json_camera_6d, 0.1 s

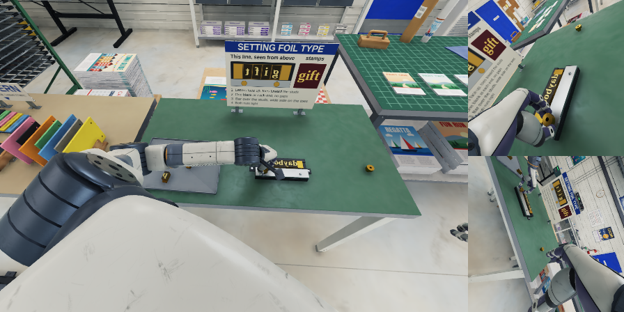R 524 215 389, 34 33 88, -41 -79 45, 96, tips 15 -12 123, 21 106 124, 4 106 125, -13 107 122, -28 104 102. L 114 50 703, -1 59 81, -68 59 -44, 19, tips 16 -31 124, 23 -65 125, 6 -63 125, -10 -40 59, -21 -40 53. Base. Head 37 54. Camera 649, 0 -59 -81
{"right": {"position": [0.524, 0.215, 0.389], "rotation": [-0.847, 0.514, 0.132, -0.410, -0.792, 0.453], "gripper": 0.096, "thumb": [0.015, -0.012, 0.123], "index": [0.021, 0.106, 0.124], "middle": [0.004, 0.106, 0.125], "ring": [-0.013, 0.107, 0.122], "little": [-0.028, 0.104, 0.102]}, "left": {"position": [0.114, 0.050, 0.703], "rotation": [0.736, 0.551, -0.393, -0.677, 0.592, -0.438], "gripper": 0.019, "thumb": [0.016, -0.031, 0.124], "index": [0.023, -0.065, 0.125], "middle": [0.006, -0.063, 0.125], "ring": [-0.010, -0.040, 0.059], "little": [-0.021, -0.040, 0.053]}, "base": [0.000, 0.000, 0.000], "head": [0.646, 0.938]}

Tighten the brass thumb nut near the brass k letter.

{"right": {"position": [0.524, 0.215, 0.389], "rotation": [-0.848, 0.514, 0.132, -0.409, -0.792, 0.453], "gripper": 0.096, "thumb": [0.015, -0.012, 0.123], "index": [0.021, 0.106, 0.124], "middle": [0.004, 0.106, 0.125], "ring": [-0.013, 0.107, 0.122], "little": [-0.028, 0.104, 0.102]}, "left": {"position": [0.114, 0.050, 0.703], "rotation": [0.329, 0.761, -0.560, -0.944, 0.262, -0.199], "gripper": 0.004, "thumb": [0.016, -0.051, 0.117], "index": [0.022, -0.055, 0.122], "middle": [0.006, -0.054, 0.121], "ring": [-0.010, -0.041, 0.057], "little": [-0.021, -0.041, 0.051]}, "base": [0.000, 0.000, 0.000], "head": [0.648, 0.935]}
